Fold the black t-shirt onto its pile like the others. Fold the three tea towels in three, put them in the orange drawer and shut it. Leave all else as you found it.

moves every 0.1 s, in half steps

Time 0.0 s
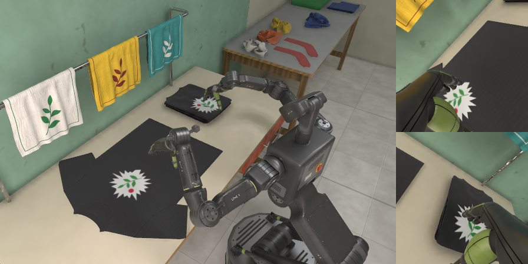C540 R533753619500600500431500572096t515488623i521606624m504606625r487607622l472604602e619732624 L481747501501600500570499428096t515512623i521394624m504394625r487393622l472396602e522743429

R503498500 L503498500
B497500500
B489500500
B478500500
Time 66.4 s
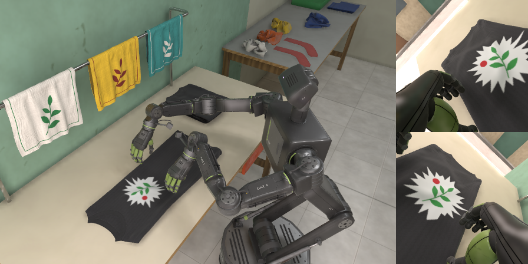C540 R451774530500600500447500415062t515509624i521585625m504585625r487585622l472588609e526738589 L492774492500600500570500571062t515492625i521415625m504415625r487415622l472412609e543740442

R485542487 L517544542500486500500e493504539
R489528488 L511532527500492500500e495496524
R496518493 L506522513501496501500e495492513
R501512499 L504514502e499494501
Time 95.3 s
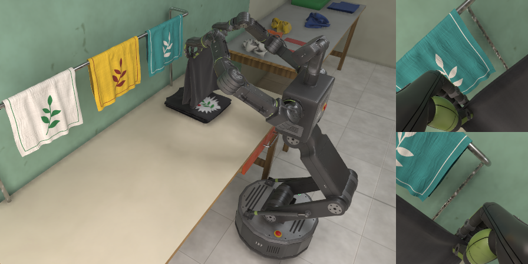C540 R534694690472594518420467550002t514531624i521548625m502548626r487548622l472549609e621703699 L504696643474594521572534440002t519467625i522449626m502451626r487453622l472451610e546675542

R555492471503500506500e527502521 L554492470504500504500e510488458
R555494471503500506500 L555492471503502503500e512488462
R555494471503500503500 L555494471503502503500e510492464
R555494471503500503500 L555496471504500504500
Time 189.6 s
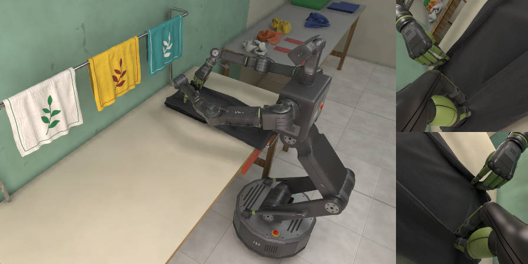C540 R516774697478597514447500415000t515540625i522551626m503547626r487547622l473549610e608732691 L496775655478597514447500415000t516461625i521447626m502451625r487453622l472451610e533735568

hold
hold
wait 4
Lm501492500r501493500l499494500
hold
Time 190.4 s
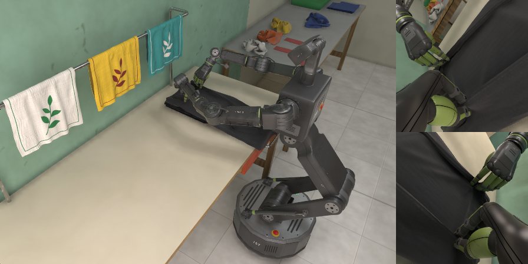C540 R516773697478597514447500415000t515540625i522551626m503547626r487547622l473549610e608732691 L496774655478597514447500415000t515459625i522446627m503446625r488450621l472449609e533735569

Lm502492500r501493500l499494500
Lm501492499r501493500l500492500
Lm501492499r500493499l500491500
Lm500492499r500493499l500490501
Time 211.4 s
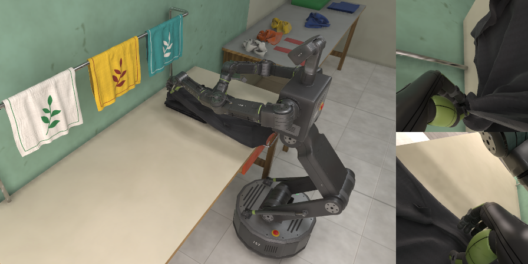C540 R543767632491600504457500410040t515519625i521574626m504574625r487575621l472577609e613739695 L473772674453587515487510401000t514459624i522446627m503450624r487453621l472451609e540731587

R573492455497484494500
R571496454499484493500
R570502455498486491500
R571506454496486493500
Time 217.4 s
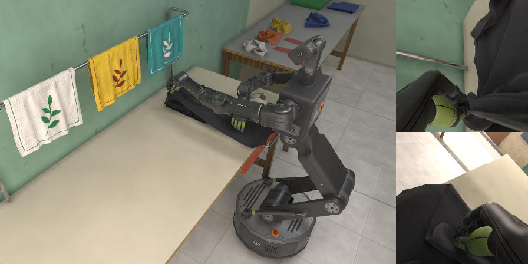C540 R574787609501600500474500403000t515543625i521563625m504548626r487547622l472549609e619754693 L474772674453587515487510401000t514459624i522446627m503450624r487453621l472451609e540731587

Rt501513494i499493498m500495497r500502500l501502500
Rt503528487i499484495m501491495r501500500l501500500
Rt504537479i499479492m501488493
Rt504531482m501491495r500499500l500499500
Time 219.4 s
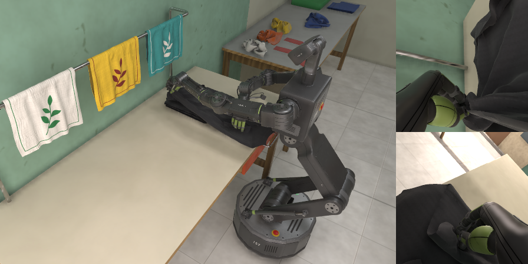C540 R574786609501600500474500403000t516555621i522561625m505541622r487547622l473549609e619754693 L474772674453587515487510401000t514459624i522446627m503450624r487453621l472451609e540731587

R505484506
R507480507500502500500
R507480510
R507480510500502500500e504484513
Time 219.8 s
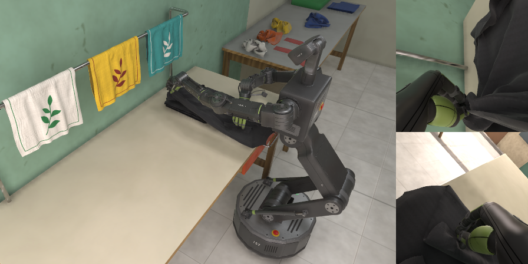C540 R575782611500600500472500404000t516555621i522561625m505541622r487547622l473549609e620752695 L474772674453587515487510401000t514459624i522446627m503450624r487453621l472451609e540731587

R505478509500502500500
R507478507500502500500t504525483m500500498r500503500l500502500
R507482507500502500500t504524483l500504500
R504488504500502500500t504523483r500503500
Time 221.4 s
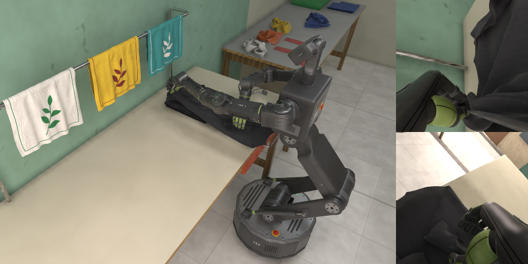C540 R576781612500600500473500404049t514515624i521579626m504578625r487579622l472579609e620750696 L474772674453587515487510401000t514459624i522446627m503450624r487453621l472451609e540731587

R501512499m500501500
R503512500l500501500
R503510500t501501500i500499499
R501510499
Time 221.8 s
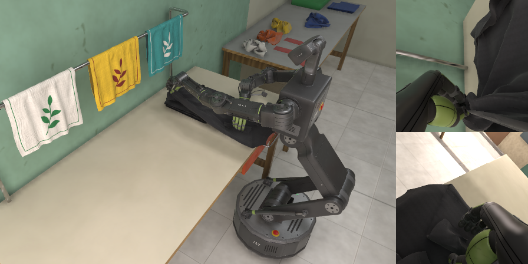C540 R576784612501600500474500404049t515515624i521578625m504579625r487579621l472581609e621752696 L474772674453587515487510401000t514459624i522446627m503450624r487453621l472451609e540731587

R501512499
R501512499
R501510499
R501508499
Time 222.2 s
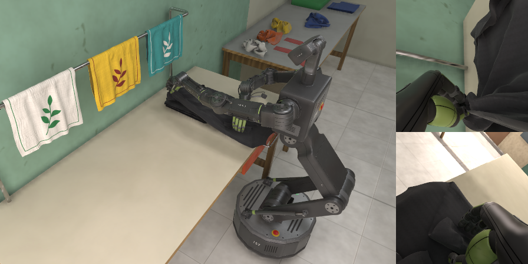C540 R576787612501600500474500404049t515515624i521578625m504579625r487579621l472581609e622753696 L474772674453587515487510401000t514459624i522446627m503450624r487453621l472451609e540731587

R501506501
hold
R501498499
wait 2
Rt500505500i500496500m500495500r500495500l500495500
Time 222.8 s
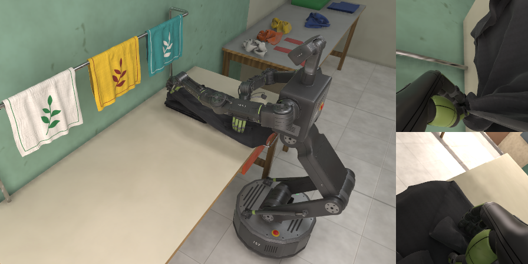C540 R576788612501600500474500404048t515515624i521578625m504579625r487579622l472581609e622754696 L474772674453587515487510401000t514459624i522446627m503450624r487453621l472451609e540731587

hold
Ri500496500m500495500r500495500l500495500
Rt500504500i500496500m500495500r500495500l500495500
Rm500495500r500495500l500495500
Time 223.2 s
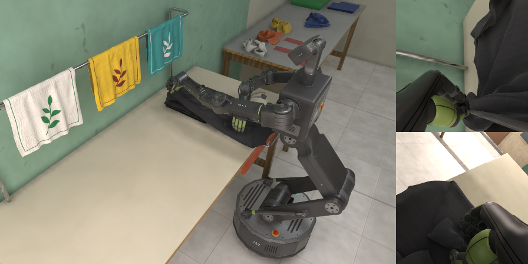C540 R576788612501600500474500404037t515521624i521573625m504572625r487572622l472574609e622754696 L474772674453587515487510401000t514459624i522446627m503450624r487453621l472451609e540731587

Rt500503500i500497500m500495500r500495500l500495500
Rt500503500i500497500m500495500r500495500l500495500
Rt500503500m500495500r500495500l500495500
Rt500504500i500497500m500495500r500495500l500495500
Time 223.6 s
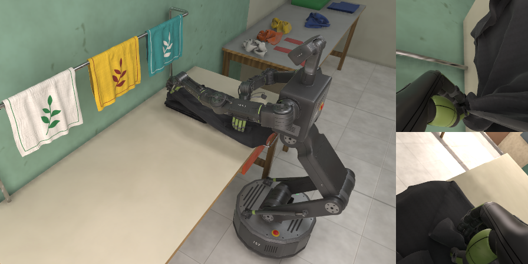C540 R576787612501600500474500404029t515524624i521569625m504565625r487566622l472567609e622754696 L474772674453587515487510401000t514459624i522446627m503450624r487453621l472451609e540731587

Rt500504500m500495500r500495500l500495500
Rt500504500i500497501m500495500r500495500l500495500
Rt500504500i500497501m500495500r500495500l500495500
Rt500504500i500496500m500495500r500495500l500495500
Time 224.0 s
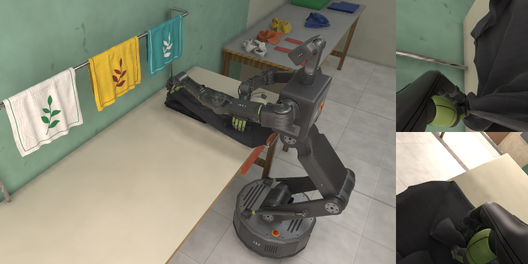C540 R576787612501600500474500404019t515528624i521566626m504559625r487559622l472561609e622754696 L474772674453587515487510401000t514459624i522446627m503450624r487453621l472451609e540731587

Rt500504500i500494500m500495500r500495500l501495500
Rt500504500i500494500m500495500r500495500l501495500
Rt500504500i500495500m500495500r500495500l500495500
Rt500504500i500494500m500495500r500495500l500495500
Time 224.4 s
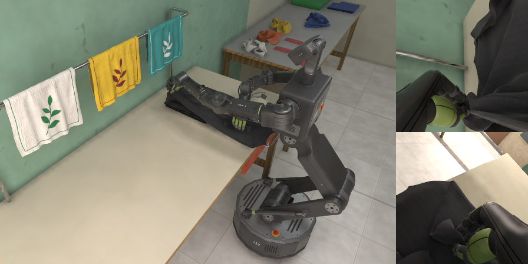C540 R576787612501600500474500404009t515533624i521559626m504554626r487553622l472555609e622754696 L474772674453587515487510401000t514459624i522446627m503450624r487453621l472451609e540731587

Rt500505500i500494500m500495500r500494500l500495500
Rt500505500i500494500m500494500r500494500l500495500
Rt500505500i500494499
Rt500506500i500493499
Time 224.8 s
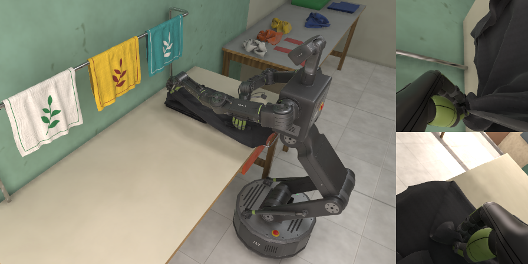C540 R576787612500600500474500404002t515535625i521553626m504550627r487547622l472550609e622754696 L474772674453587515487510401000t514459624i522446627m503450624r487453621l472451609e540731587

Ri500494499
Rt500503499i500494498m500496498
Rt501519493i499491496m500493496
Rt503533486i498484493m501489494
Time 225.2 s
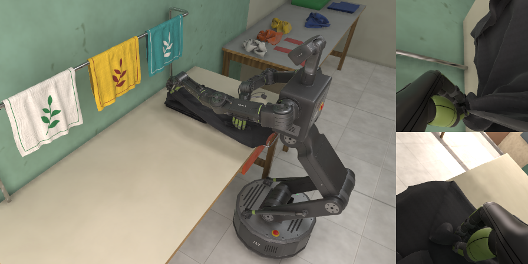C540 R576787612500600500474500404000t515535625i522551626m503550627r487547622l472549609e622754696 L474772674453587515487510401000t514459624i522446627m503450624r487453621l472451609e540731587

Rt505543478i497479490m502486492
hold
Ri499478489
hold
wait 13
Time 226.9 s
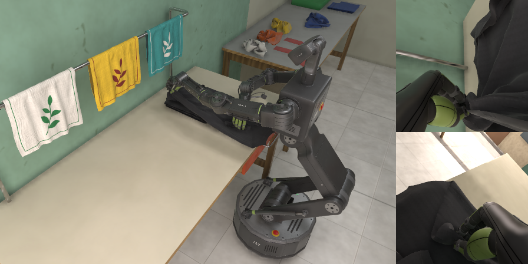C540 R576787612500600500474500404000t514538625i521551626m502550627r487547622l472549609e622754696 L474772674453587515487510401000t514459624i522446627m503450624r487453621l472451609e540731587

R503496500
R504490502
R504484504
R505480506
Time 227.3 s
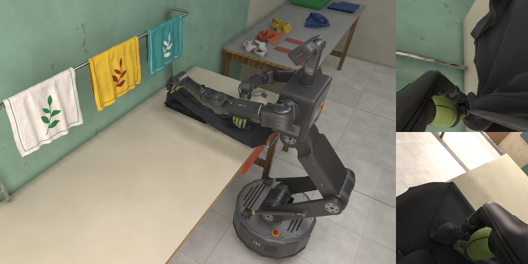C540 R576785613500600500474500404000t514538625i521551626m502550627r487547622l472549609e622753696 L474772674453587515487510401000t514459624i522446627m503450624r487453621l472451609e540731587

R507478505500502500500
R507480505
R506482503
R503486503
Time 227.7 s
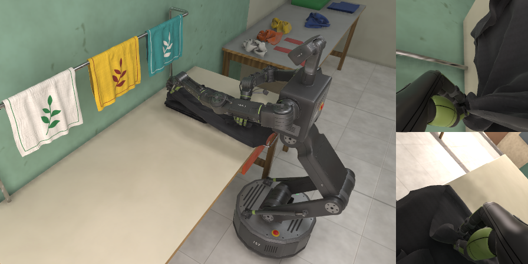C540 R577781614501600500473500404000t514538625i521551626m502550627r487547622l472549609e623751698 L474772674453587515487510401000t514459624i522446627m503450624r487453621l472451609e540731587

hold
R503498500
R503498500500502500500
hold
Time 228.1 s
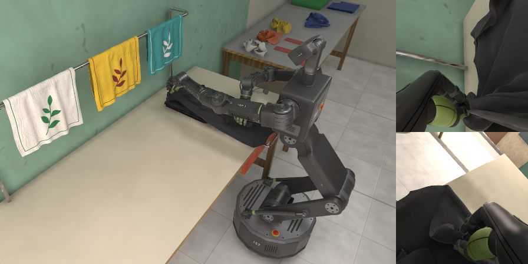C540 R577781614501600500472500404000t514538625i521551626m502550627r487547622l472549609e623750698 L474772674453587515487510401000t514459624i522446627m503450624r487453621l472451609e540731587

R501498499
hold
R503494500
R504490502
R507484505501502501500
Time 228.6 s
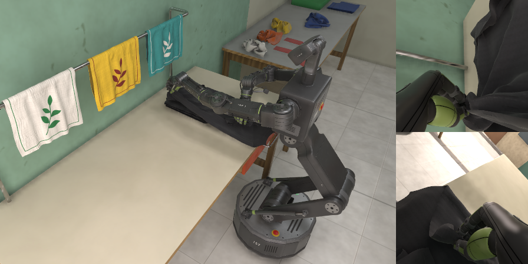C540 R578780615500600500472500404000t514538625i521551626m502550627r487547622l472549609e623750698 L474772674453587515487510401000t514459624i522446627m503450624r487453621l472451609e540731587

R510480505
R511480506500502500500
R512480510500504500500
R514482512500504500500
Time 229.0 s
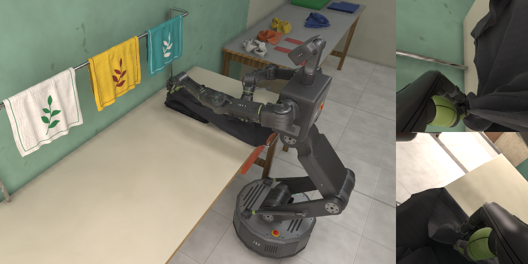C540 R580776617500600500469500405000t514538625i521551626m502550627r487547622l472549609e624748700 L474772674453587515487510401000t514459624i522446627m503450624r487453621l472451609e540731587

R515486513500504500500
R516488515500506500500
R516490515501506499500
R518492514501506499500
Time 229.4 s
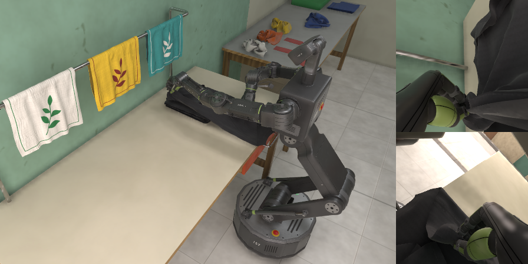C540 R583773620500600500466500406000t514538625i521551626m502550627r487547622l472549609e628747703 L474772674453587515487510401000t514459624i522446627m503450624r487453621l472451609e540731587

R518494514500506500500
R515496511500506500500
R511498509
R507498505
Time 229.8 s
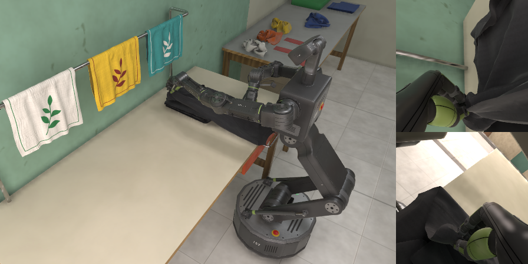C540 R586773623500600500463500407000t514538625i521551626m502550627r487547622l472549609e632746706 L474772674453587515487510401000t514459624i522446627m503450624r487453621l472451609e540731587

hold
hold
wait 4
R501502499 L502500496
R501506499 L499502493
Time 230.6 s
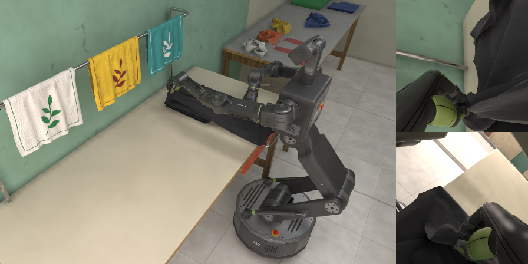C540 R586773623500600500463500407000t514538625i521551626m502550627r487547622l472549609e632746706 L473772674453587515487510401000t514459624i522446627m503450624r487453621l472451609e540731587

R503512500 L498506491499500499500
R503516500500498500500 L499508490
R503518500 L499506490497500500500
R503518500 L498508489
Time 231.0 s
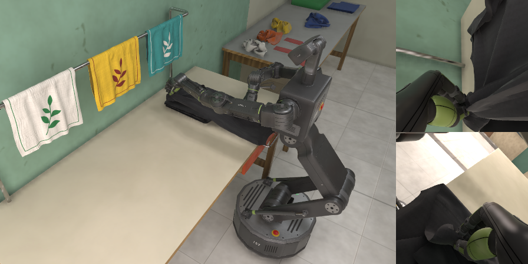C540 R586777623501600500464500407000t514538625i521551626m502550627r487547622l472549609e633748706 L472775672454588514488509401000t514459624i522446627m503450624r487453621l472451609e541731587

R504518499500498500500 L501508489
R504516499 L499510487497500500500
R501516499 L496508487
R503516500500498500500 L499506490
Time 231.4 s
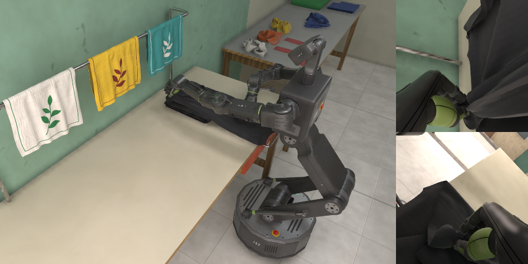C540 R586781623501600500465500406000t514538625i521551626m502550627r487547622l472549609e635750705 L471777670454588513488508401000t514459624i522446627m503450624r487453621l472451609e540732587

R503514500 L499506490499500499500
R501510499 L500504492
R501504499
hold
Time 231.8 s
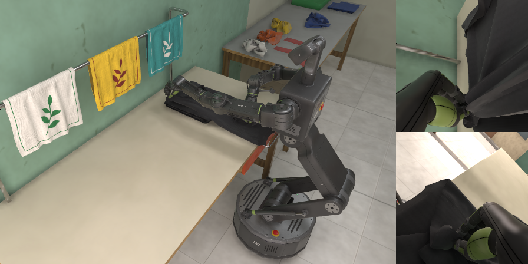C540 R587783624501600500465500406000t514538625i521551626m502550627r487547622l472549609e636752705 L471778669455588512488507401000t514459624i522446627m503450624r487453621l472451609e541732587

L502498496
hold
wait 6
Rt506538480i498480490m503488493r500501500l500501500 Lt506465481i497524489m502508496r500499501l500499500
Rt503522490i499493496m502499496r500508500l499506501 Lt504481491i498508497m501499499r500491501l498492501
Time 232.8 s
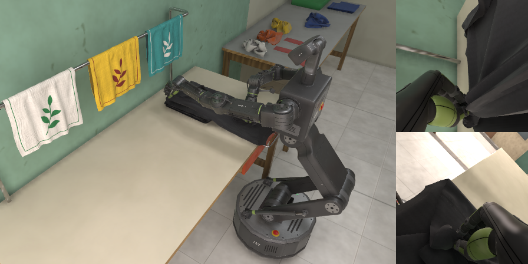C540 R587783623501600500465500406000t514538625i521551626m502550627r487547622l472549609e636751705 L471778669455588512488507401000t514459624i522446627m503450624r487453621l472451609e541732587

Rt501497498i500511499m502513499r500518501l499517501 Lt502506499i499492499m501486501r499481501l499481501
Rt501483500i500518500m501518500r500519500l500522500 Lt501518500i499485500m501479501r499479500l500479500
Rt501480501i500519500m502514499r501513500 Lt501522501i500483499m501481501r501485500l501486499
Ri500513500m501512499r501509499 Lt501519501i500487499m501489500r501492499l501493499
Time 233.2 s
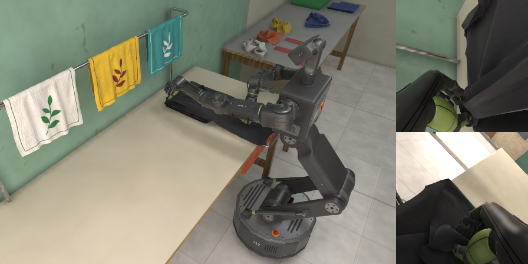C540 R587783623501600500465500406025t515527624i521568626m503566626r487566622l472570610e636751705 L471778669455588512488507401025t515472624i521433626m504431625r486432622l472430610e541732587

Rt500495500i500504499m501506499r500506500l501504499 Lt500507500i500495499m500497500l501496499
Rm500503500 Lt500501500
Ri500499500 Lt500498500i500501500m500501500r500499500
hold
Lt500499500
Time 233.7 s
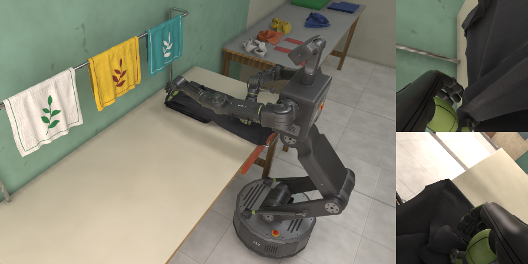C540 R587783623501600500465500406035t515522624i521572625m504571625r487571622l472574609e636751705 L471778669455588512488507401035t515478624i521429625m504428625r487428621l473426609e541732587

hold
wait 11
L504496496
hold
hold
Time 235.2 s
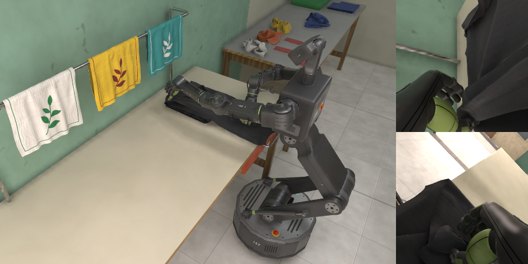C540 R587783623501600500465500406035t515522624i521572625m504571625r487572622l472574609e636751705 L471778669455588512488507401035t515478624i521429625m504428625r487428621l473426609e540732586

hold
hold
R501496499t500496500i500505500m500505500r500505500l500505500 L504488499499500501500t500505500i500495500m500495500r500495500l500495500
R501490499 L504478499497500500500
R501486499t500496500 L506468497496500498500
